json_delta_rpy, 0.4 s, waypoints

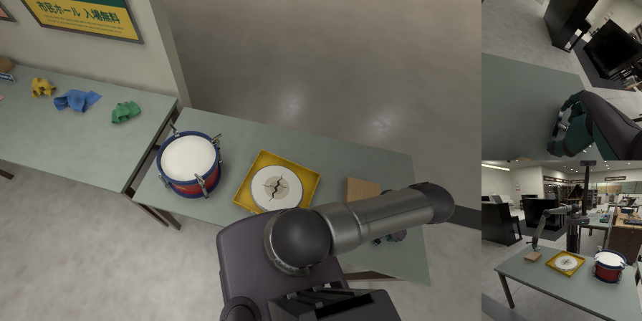R 53 -566 17, 0 0 -100, -93 -37 0, 44, tips 15 6 125, 15 86 125, 6 44 74, -10 40 66, -21 39 59. Base. Head -13 60. Camera 6 135 1025, 49 -11 -86, -23 -97 0

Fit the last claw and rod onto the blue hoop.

{"arm": {"position": {"x": 0.3, "y": 0.2, "z": -3.7}, "rotation": {"roll": -0.1, "pitch": 0.0, "yaw": 0.0}, "grip": 0.35, "thumb": {"thumb_x": 0.0, "thumb_y": 6.5, "thumb_z": -0.7}, "index": {"index_x": -0.1, "index_y": -7.9, "index_z": 0.2}, "middle": {"middle_x": 0.0, "middle_y": 0.1, "middle_z": 0.5}, "ring": {"ring_x": 0.0, "ring_y": 0.0, "ring_z": 0.1}, "little": {"little_x": 0.3, "little_y": 0.1, "little_z": 0.3}}}
